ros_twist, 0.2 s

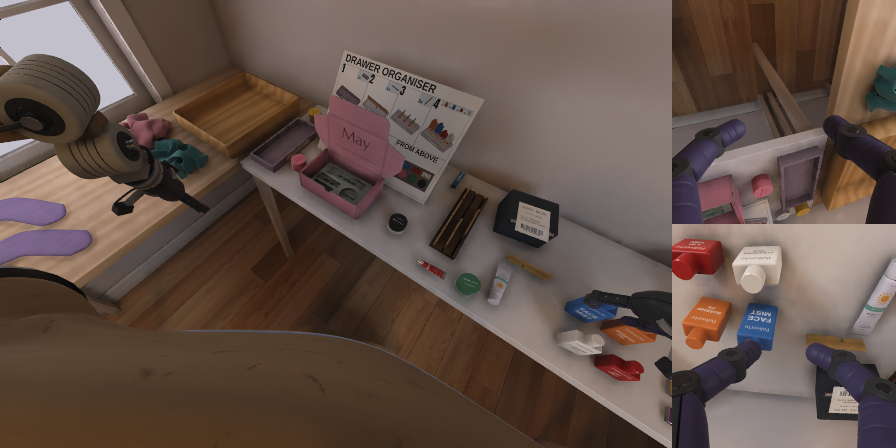R 313 -431 150, 30 -15 -94, 32 95 -5, 33, tips 0 -25 146, 0 25 146. L 327 439 162, 36 19 -91, 31 90 31, 59, tips 0 38 146, 0 -37 147. Base. Head 16 58. Camera 81 16 607, 51 15 -85, 28 -96 0

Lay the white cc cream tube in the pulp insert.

right_twist: {linear: {x: 0.001, y: 0.002, z: 0.001}, angular: {x: 0.00, y: 0.00, z: 0.00}}
right_gripper: {position: 0.034}
right_thumb: {thumb_x: 0.000, thumb_y: 0.000, thumb_z: 0.000}
right_index: {index_x: 0.000, index_y: 0.000, index_z: 0.000}
left_twist: {linear: {x: 0.001, y: 0.002, z: -0.001}, angular: {x: 0.00, y: 0.00, z: 0.00}}
left_gripper: {position: 0.059}
left_thumb: {thumb_x: 0.000, thumb_y: 0.000, thumb_z: 0.000}
left_index: {index_x: 0.000, index_y: 0.000, index_z: 0.000}
cmd_vel: {linear: {x: 0.141, y: 0.165}, angular: {z: -0.02}}
head: {pan: 0.00, tilt: 0.00}
